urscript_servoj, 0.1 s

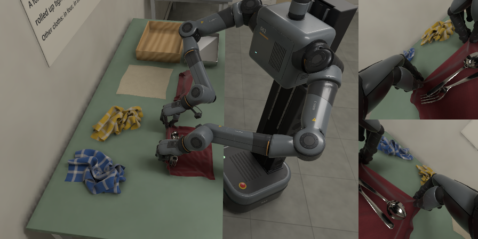R joints 62 37 -90 104 20 -89 117, 571 -42 53, 16 -6 -99, 90 -39 17, 0, tips 16 39 125, 24 52 125, 6 51 125, -14 43 56. L joints 42 51 -60 96 42 -34 29, 651 118 52, 15 -10 -98, -82 54 -18, 0, tips 15 -38 124, 24 -50 125, 6 -50 125, -14 -42 56. Torso joints 666. Base. Camera 857 720 963, -28 -62 -73, -92 40 1
servoj([1.0841, 0.6489, -1.5726, 1.8198, 0.3447, -1.5488, 2.0421]) # right
rq_move(255) # right
set_thumb([0.016, 0.039, 0.125]) # right
set_index([0.024, 0.052, 0.125]) # right
set_middle([0.006, 0.051, 0.125]) # right
set_ring([-0.014, 0.043, 0.056]) # right
servoj([0.7318, 0.8985, -1.0543, 1.6728, 0.7323, -0.5936, 0.5042]) # left
rq_move(255) # left
set_thumb([0.015, -0.038, 0.124]) # left
set_index([0.024, -0.050, 0.125]) # left
set_middle([0.006, -0.050, 0.125]) # left
set_ring([-0.014, -0.042, 0.056]) # left
set_torso([0.666])
set_base([0.000, 0.000, 0.0000])

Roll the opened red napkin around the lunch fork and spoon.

servoj([1.0840, 0.6463, -1.5763, 1.8248, 0.3359, -1.5588, 2.0479]) # right
set_thumb([0.020, 0.064, 0.115]) # right
set_index([0.023, 0.038, 0.120]) # right
set_middle([0.006, 0.042, 0.119]) # right
servoj([0.7201, 0.9047, -1.0479, 1.6838, 0.7178, -0.5872, 0.5110]) # left
set_thumb([0.019, -0.063, 0.115]) # left
set_index([0.023, -0.036, 0.119]) # left
set_middle([0.006, -0.038, 0.119]) # left
set_ring([-0.013, -0.042, 0.056]) # left
set_base([0.000, 0.000, 0.0003])
